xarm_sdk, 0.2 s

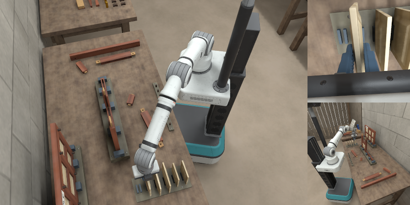R 243 702 121, 0 -1 -100, -91 -42 0, 15. Base. Camera 138 1111 1334, 9 -56 -82, -99 -16 0
arm.set_servo_cartesian([243.3, 702.1, 121.0, 179.8, -0.4, -64.9])
arm.set_gripper_position(118)
base.move(0.0, 0.0, 0.0)

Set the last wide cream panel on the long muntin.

arm.set_servo_cartesian([264.4, 673.5, 153.7, 178.4, -1.6, -64.4])
arm.set_gripper_position(62)
base.move(0.2, 0.0, 0.0)
